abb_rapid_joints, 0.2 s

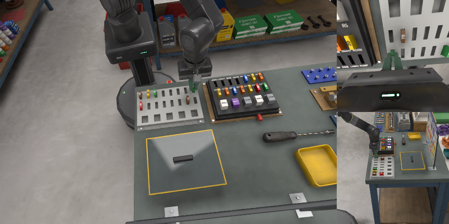R joints -34 44 89 0 47 41, 505 222 36, 0 0 -100, -12 -99 0, 8. Torso joints 471. Base. Camera 926 81 588, -52 3 -86, 21 97 -9
MoveAbsJ [-34.1,44.0,89.0,-0.1,47.1,41.1], vmax, fine, tool0;
g_MoveTo 7.7;
Set_torso [471.3];
Set_base [0.0,0.0,0.0];

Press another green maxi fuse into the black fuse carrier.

MoveAbsJ [-34.1,41.9,88.4,-0.1,49.7,41.2], vmax, fine, tool0;
g_MoveTo 0.0;
Set_base [0.1,0.0,0.0];
